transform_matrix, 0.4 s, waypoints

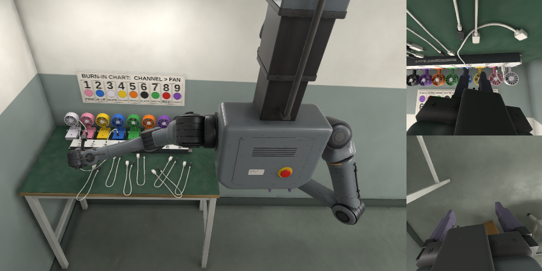R 219 -234 26, 0 0 -100, 0 -100 0, 94. L 409 727 94, 81 -7 -59, 21 96 17, 26. Base. Camera -706 292 1133, 77 -9 -63, -6 -100 7
right matrix: 1.000 0.000 0.001 0.219 0.000 -1.000 0.001 -0.234 0.001 -0.001 -1.000 0.026; gripper: 0.094
left matrix: -0.551 0.211 0.808 0.409 0.261 0.963 -0.073 0.727 -0.793 0.171 -0.585 0.094; gripper: 0.026
base: 0.000 0.000 0.000

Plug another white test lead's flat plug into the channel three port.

right matrix: 1.000 0.000 0.001 0.219 0.000 -1.000 0.001 -0.235 0.001 -0.001 -1.000 0.026
left matrix: -0.547 0.038 0.836 0.398 0.024 0.999 -0.030 0.734 -0.837 0.003 -0.547 0.054
